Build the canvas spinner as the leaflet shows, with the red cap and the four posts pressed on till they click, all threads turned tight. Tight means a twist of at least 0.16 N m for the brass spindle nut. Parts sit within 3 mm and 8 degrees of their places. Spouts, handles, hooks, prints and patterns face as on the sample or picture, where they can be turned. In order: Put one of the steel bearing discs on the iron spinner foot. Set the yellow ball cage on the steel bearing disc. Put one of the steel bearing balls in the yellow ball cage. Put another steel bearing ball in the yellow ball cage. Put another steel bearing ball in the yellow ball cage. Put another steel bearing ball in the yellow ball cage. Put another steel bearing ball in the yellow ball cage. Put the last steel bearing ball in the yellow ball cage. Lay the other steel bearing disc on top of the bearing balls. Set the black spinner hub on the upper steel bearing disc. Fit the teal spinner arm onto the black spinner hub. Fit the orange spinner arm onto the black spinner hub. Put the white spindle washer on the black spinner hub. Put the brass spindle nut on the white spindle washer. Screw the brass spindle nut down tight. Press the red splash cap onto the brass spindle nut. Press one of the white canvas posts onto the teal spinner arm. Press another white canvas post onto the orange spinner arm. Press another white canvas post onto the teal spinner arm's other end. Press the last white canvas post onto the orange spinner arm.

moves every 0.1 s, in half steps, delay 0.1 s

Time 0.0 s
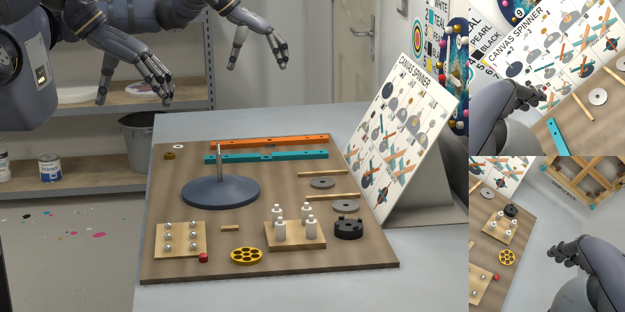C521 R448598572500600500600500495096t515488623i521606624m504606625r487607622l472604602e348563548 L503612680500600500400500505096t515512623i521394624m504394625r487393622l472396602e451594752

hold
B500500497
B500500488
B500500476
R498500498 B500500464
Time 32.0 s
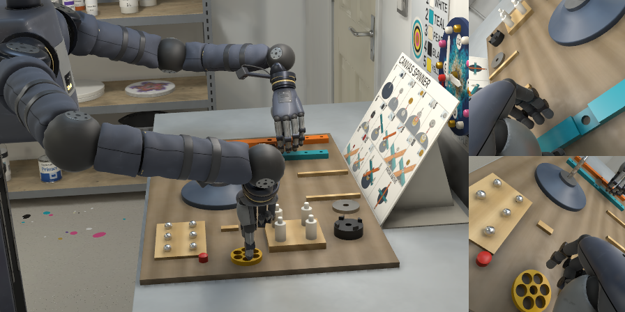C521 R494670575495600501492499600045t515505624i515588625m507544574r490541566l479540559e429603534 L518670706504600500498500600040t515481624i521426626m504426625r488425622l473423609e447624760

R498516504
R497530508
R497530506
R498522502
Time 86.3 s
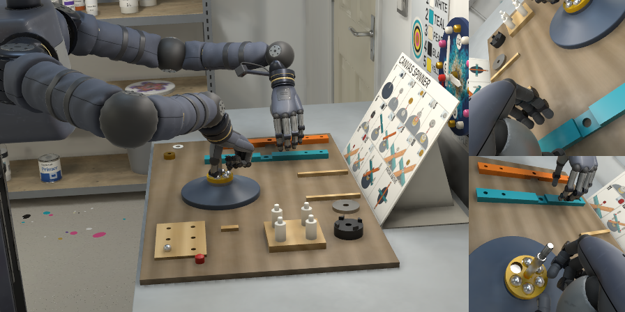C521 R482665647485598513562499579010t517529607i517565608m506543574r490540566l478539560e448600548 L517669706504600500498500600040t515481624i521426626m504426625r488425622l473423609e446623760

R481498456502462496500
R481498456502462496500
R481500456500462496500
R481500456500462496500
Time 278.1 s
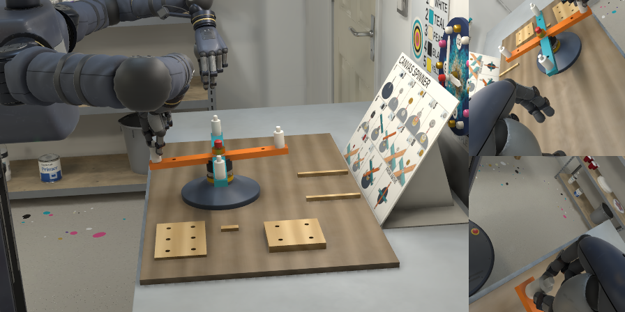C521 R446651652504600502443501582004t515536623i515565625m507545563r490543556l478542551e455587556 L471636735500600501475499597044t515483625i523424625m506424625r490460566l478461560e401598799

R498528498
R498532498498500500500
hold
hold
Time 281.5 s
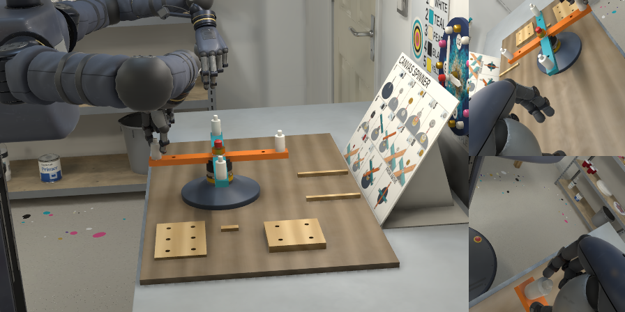C521 R446648652498600501443498582020t514523624i515572626m507544569r490541561l479540555e455587556 L471636736500600501475499597044t515483625i523424625m506424625r490460566l478461560e401597799

Rt500499500r500500502l500500502
Rr500500502
Rr500500502
Rr500500502l500500502
R500496500r500499501
R500476500
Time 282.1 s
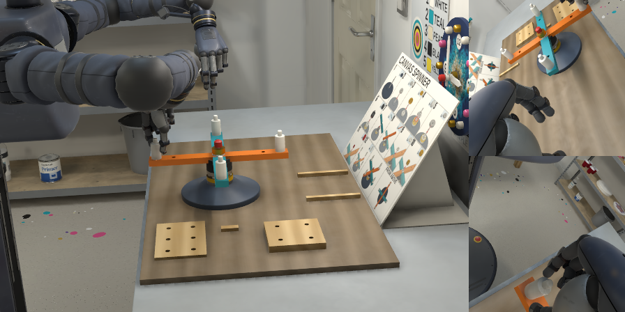C521 R446648652498600501443498582021t515522624i515573626m507544574r490541565l478539558e455587556 L471636736500600501475499597044t515483625i523424625m506424625r490460566l478461560e401597799

R498450496l501500501
R493424487
R485412471e469458473
R473424449e451470453
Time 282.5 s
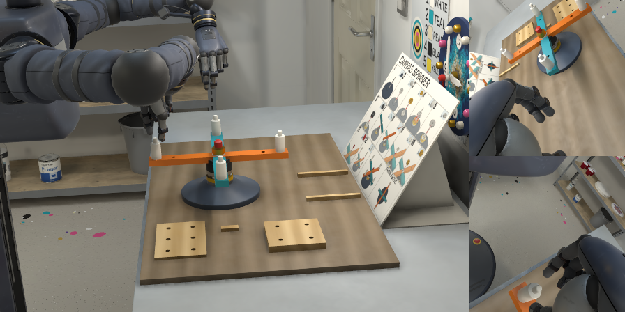C521 R446638651498600501443498582021t515522624i515573626m507544574r490540566l479539560e453583554 L471636736500600501475499597044t515483625i523424625m506424625r490460566l478461560e401597799

R465446433e437488440
R468468441
R478484458
R490494481
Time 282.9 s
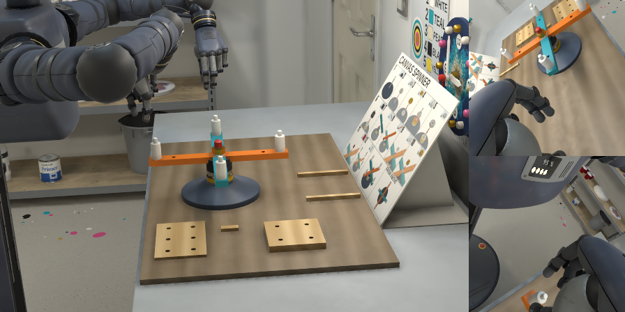C521 R439625639499600502443498582021t515522624i515573626m507544574r490540566l479539560e441579543 L471635735500600501475499597044t515483625i523424625m506424625r490460566l478461560e401598799

hold
hold
R500500500
hold
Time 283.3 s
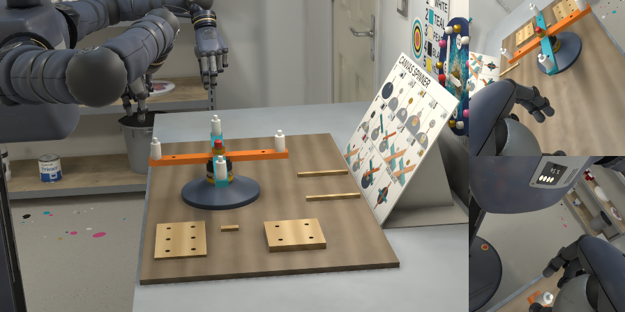C521 R438624637498600501443498582021t515522624i515573626m507544574r490540566l479539560e439580541 L471636736500600500475499597044t515483625i523424625m506424625r490460566l478461560e401598799

hold
hold
R500500500
hold
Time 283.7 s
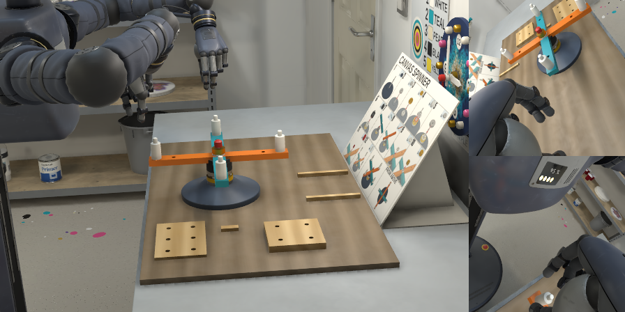C521 R438624637498600501443498582021t515522624i515573626m507544574r490540566l479539560e439580541 L471636736500600501475499597044t515483625i523424625m506424625r490460566l478461560e401598799

hold
hold
hold
hold
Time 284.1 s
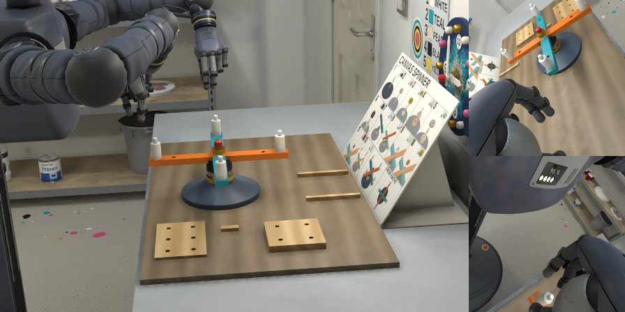C521 R438624637498600501443498582021t515522624i515573626m507544574r490540566l479539560e439580541 L471636735500600501475499597044t515483625i523424625m506424625r490460566l478461560e401598799

hold
hold
hold
hold
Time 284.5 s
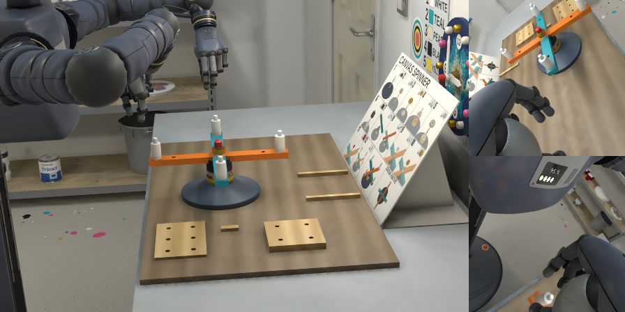C521 R438624637498600501443498582021t515522624i515573626m507544574r490540566l479539560e439580541 L471636736500600501475499597044t515483625i523424625m506424625r490460566l478461560e401598799

done
